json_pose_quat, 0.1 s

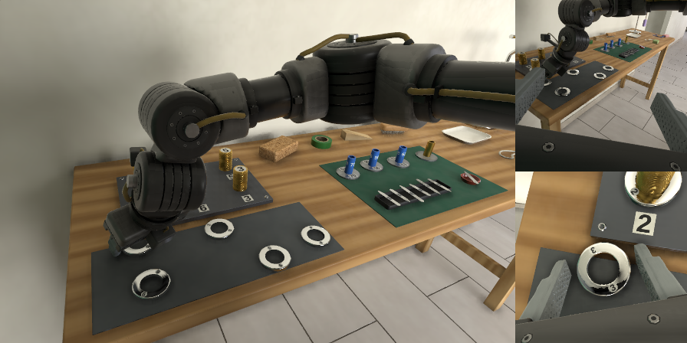R 675 -335 17, 53 -22 -82, -39 -92 0, 67. L 547 79 242, -17 -98 -7, -98 18 -12, 110. Camera 369 -23 394, 26 -82 -51, -94 -34 6
{"right": {"position": [0.675, -0.335, 0.017], "rotation": [0.059, 0.934, -0.190, 0.296], "gripper": 0.067}, "left": {"position": [0.547, 0.079, 0.242], "rotation": [0.495, 0.438, -0.586, 0.469], "gripper": 0.110}}

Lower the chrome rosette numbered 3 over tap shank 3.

{"right": {"gripper": 0.045}, "left": {"position": [0.546, 0.079, 0.242]}}
